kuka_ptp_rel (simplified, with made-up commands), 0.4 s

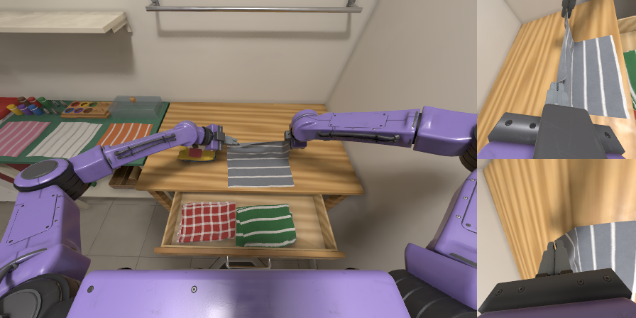R joints 120 41 45 106 -90 -63 -1, 588 -227 938, 48 -13 -87, -88 -1 -48, 5. L joints 78 43 87 95 -68 -33 -57, 585 22 936, 32 -75 -58, -88 -1 -48, 2. Torso joints 755. Base. Head 0 54. Camera 123 0 1461, 58 0 -81, 0 -100 0

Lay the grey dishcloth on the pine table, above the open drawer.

R: PTP_REL {A1 -0.32, A2 1.25, A3 -3.02, A4 7.71, A5 -10.14, A6 -1.97, A7 11.78}
R: GRIP(0.0)
L: PTP_REL {A1 1.03, A2 2.82, A3 -6.16, A4 7.47, A5 -17.35, A6 8.00, A7 11.19}
L: GRIP(0.2)
